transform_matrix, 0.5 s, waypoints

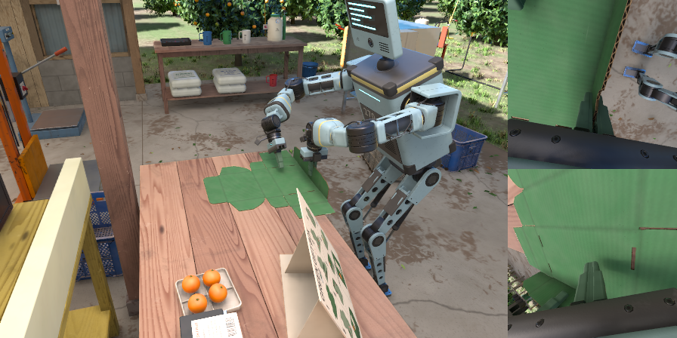R 529 -61 36, -8 59 -80, 12 -79 -60, 0. L 417 41 39, 1 0 -100, -100 -1 -1, 3. Base. Camera 1030 1335 835, -22 -85 -48, -97 25 0
right matrix: 0.990 0.116 -0.078 0.529 0.140 -0.794 0.592 -0.061 0.007 -0.597 -0.802 0.036; gripper: 0.000
left matrix: 0.006 -1.000 0.009 0.417 -1.000 -0.006 0.004 0.041 -0.004 -0.009 -1.000 0.039; gripper: 0.003
base: 0.000 0.000 0.000

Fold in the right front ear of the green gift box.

right matrix: 1.000 0.026 -0.011 0.482 0.028 -0.818 0.575 -0.174 0.006 -0.575 -0.818 0.035
left matrix: 0.009 -1.000 -0.002 0.416 -1.000 -0.009 0.007 0.042 -0.007 0.002 -1.000 0.038; gripper: 0.000
